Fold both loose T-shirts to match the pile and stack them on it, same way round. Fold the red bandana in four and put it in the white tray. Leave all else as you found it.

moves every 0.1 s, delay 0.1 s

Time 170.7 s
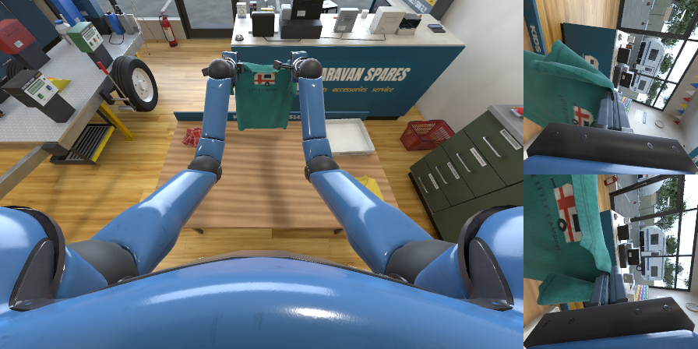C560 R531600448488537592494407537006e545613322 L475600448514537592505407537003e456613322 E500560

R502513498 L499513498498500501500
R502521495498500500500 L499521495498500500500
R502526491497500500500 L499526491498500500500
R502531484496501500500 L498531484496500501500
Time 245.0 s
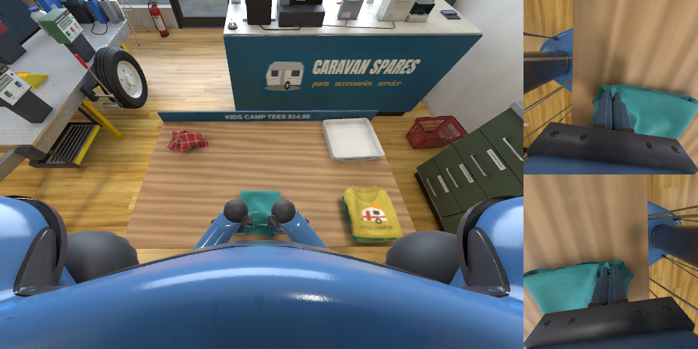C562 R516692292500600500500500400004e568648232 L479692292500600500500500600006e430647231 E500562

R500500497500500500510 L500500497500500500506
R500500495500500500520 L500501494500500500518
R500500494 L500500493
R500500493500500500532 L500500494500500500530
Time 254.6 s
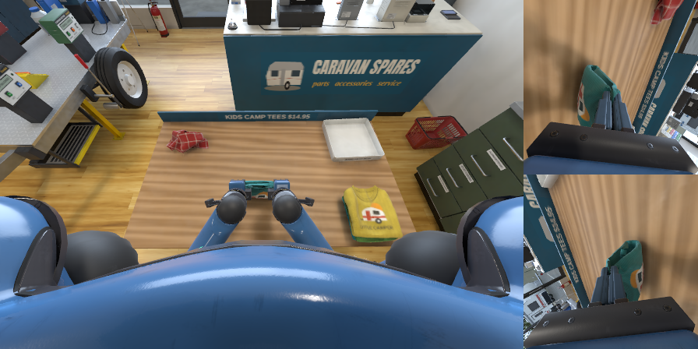C562 R516656326500576565501565424004e565649237 L479657326500576565499435576007e431648235 E500562

R500495512505500500500 L501495513505500500500
R500497508504500500500 L500497509504500501500
R500498505 L500498504
hold
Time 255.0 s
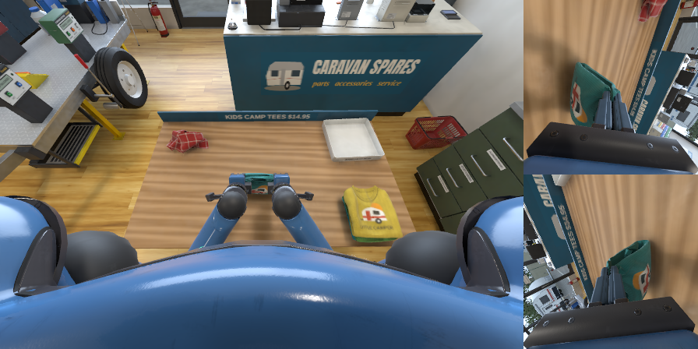C562 R516654332500571571501571429004e563649237 L479654332500571570500430571007e433648236 E500562

L500499500
hold
hold
hold
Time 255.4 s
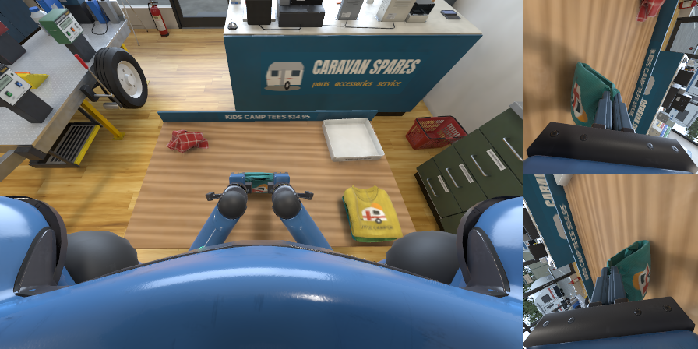C562 R516654333500570571501571430004e563649238 L479654333500571571500429571007e434649237 E500562

hold
hold
hold
R500499500 L500499500
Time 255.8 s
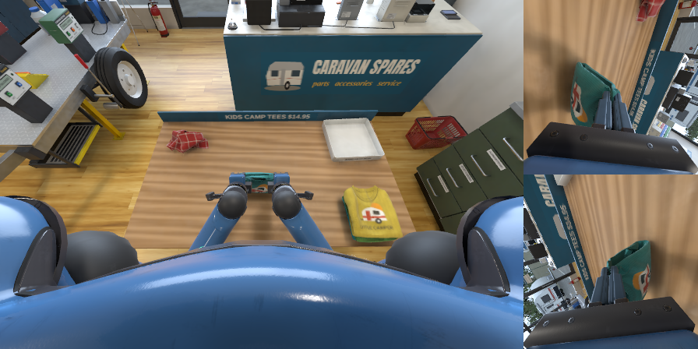C562 R516654333500570571501571430004e563649238 L479654333500571571500429571007e434649237 E500562

R500494500e500495500 L500494500e500494499
R500487500e500487500 L500487500e499487499
R500481500e500481500 L500481500e499481499
R500477499e499479501 L500477499e501479500
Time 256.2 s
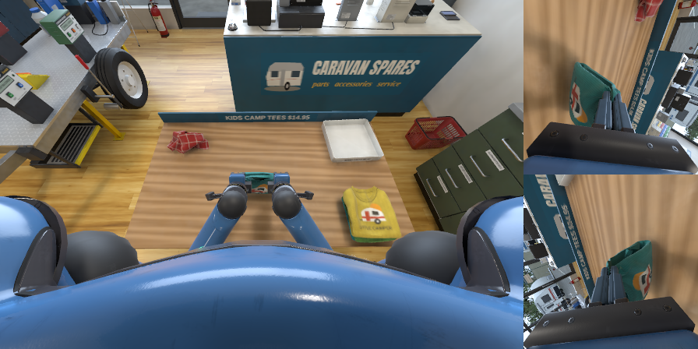C562 R516654333500570571501571430004e563649238 L479654333500571571500429571007e434649237 E500562

R500473499e498480502 L500473499e502480502
R500476500e498480502 L500476500e501480501
R500479501e499480500 L500480501e500479499
R500479500e500479500 L500480500e500479499
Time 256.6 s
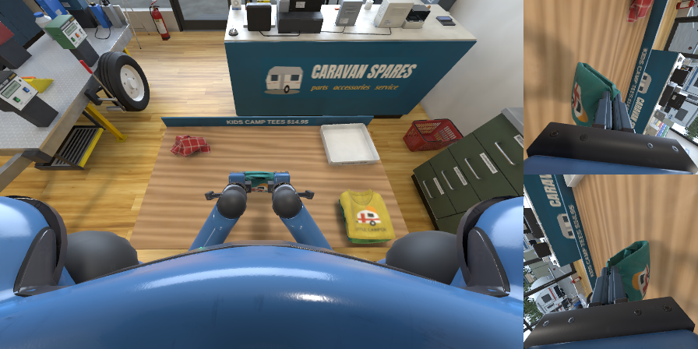C562 R516652333500570571501571430004e563649239 L479652332500571571500429571007e434649237 E500562

R500479500e500479500 L500479500e500479499
R500479500e500479500 L500479500e500479499
R500480500e500479500 L500480500e499479499
R500479500e500479500 L500479499e500479499
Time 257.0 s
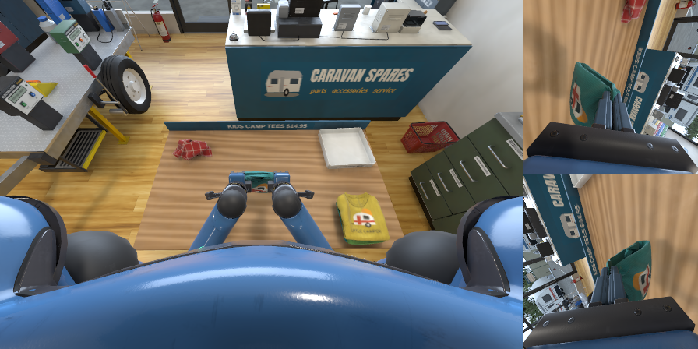C562 R516652333500570571501571430004e563649238 L479652333500571571500429571007e434649237 E500562

R500480500e500479500 L500479500e500479499
R500483500e502479498 L500483500e498479498
R500490499e503483497 L500490500e497483496
hold
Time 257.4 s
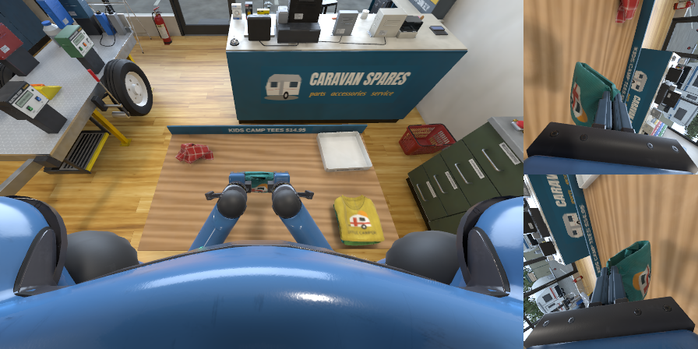C562 R516653333500570571501571430004e563649238 L479653333500571571500429571007e434649237 E500562

hold
hold
hold
hold
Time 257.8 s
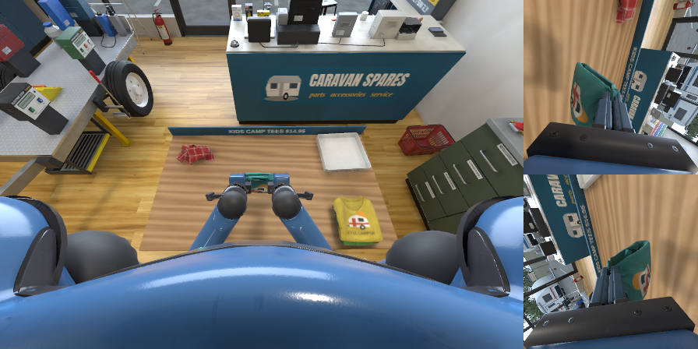C562 R516654332500570571501571430004e563649238 L479654333500571571500429571007e433648236 E500562

hold
B499497500
B497494500
B495490500
